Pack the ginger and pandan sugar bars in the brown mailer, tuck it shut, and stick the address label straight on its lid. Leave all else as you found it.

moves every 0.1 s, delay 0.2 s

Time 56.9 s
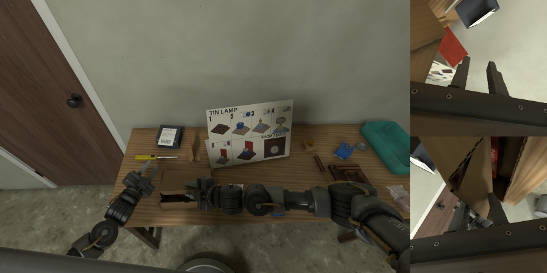C550 R482671326429557541504562422033e595616293 L445666354532514594439427531030e392634236 E506550

R501505495490500499507 L506530544505520532500
R500502496486500499500e497488513 L504531534504517528500
R500501495483500499508e496486516 L503524525503513522500
R500501494480500499500e494486516 L502515514501508513500
R500501493480500499505e493488514
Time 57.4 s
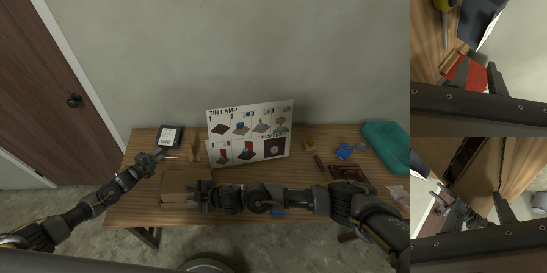C550 R482673323430563533505551414056e594615293 L447679376548528583494406535030e389629266 E506550

R501503493480500498500e492488513 L501500500500501501500
R500504493482500499500e491491511 L501499499
R500507494485500499500
R500511495489500499500
R501513497493500499500
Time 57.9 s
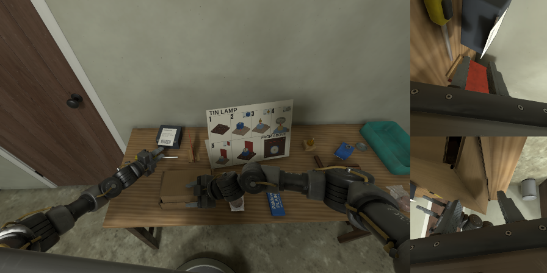C550 R482674320431571512505521402063e591610300 L448681379550531581503406534030e390627273 E506550

R500514498495500500500
R500513498495499500500
R500511499496499500500
R500507499
R500502500
